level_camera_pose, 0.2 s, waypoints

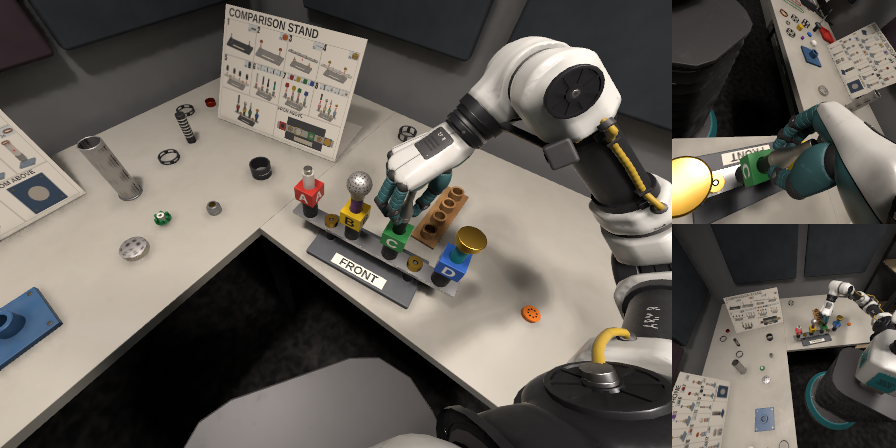R 120 346 274, -2 100 -2, -95 -3 -30, 17, tips 16 30 124, 23 62 125, 6 62 124, -10 43 56, -22 42 51. Base. Head -18 48. Camera 542, 3 81 58, 100 -3 0
R530587318498600498405497470017t500500500i500500500m500500500r500500500l500500500 B500500500 E500500

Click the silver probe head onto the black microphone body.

R530587318498600498405497470019t500498500i500502500m500502500r500499500l501500500
